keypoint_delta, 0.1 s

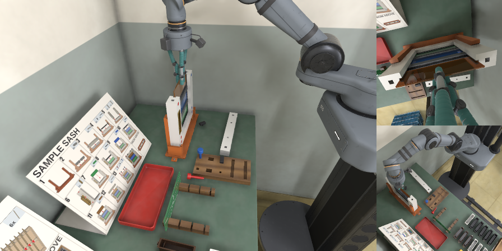R -43 420 795, 1 100 0, -31 0 95, 9. Base. Camera 1468, -2 64 77, 100 3 0

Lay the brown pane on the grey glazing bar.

R500503500497501509503501492 B500500500
